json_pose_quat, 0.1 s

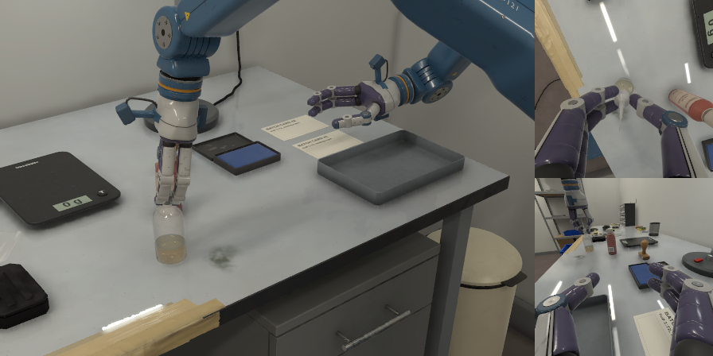R 658 80 847, 21 97 -14, 98 -21 0, 68, tips 0 -43 146, 12 42 146, -12 42 146. L 554 498 868, 4 15 -99, 91 -40 -3, 13, tips 0 15 146, 12 -15 147, -12 -15 147. Camera -288 1016 1404, 68 -57 -46, -63 -77 2
{"right": {"position": [0.658, 0.080, 0.847], "rotation": [0.412, -0.588, -0.475, -0.510], "gripper": 0.068, "thumb": [0.000, -0.043, 0.146], "index": [0.012, 0.042, 0.146], "middle": [-0.012, 0.042, 0.146]}, "left": {"position": [0.554, 0.498, 0.868], "rotation": [0.053, -0.836, -0.544, -0.057], "gripper": 0.013, "thumb": [0.000, 0.015, 0.146], "index": [0.012, -0.015, 0.147], "middle": [-0.012, -0.015, 0.147]}}

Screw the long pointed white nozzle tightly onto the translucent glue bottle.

{"right": {"thumb": [0.000, -0.044, 0.145]}, "left": {"position": [0.554, 0.498, 0.866], "rotation": [0.033, -0.839, -0.543, -0.024], "gripper": 0.001, "thumb": [0.000, 0.007, 0.143], "index": [0.012, -0.009, 0.145], "middle": [-0.012, -0.007, 0.144]}}
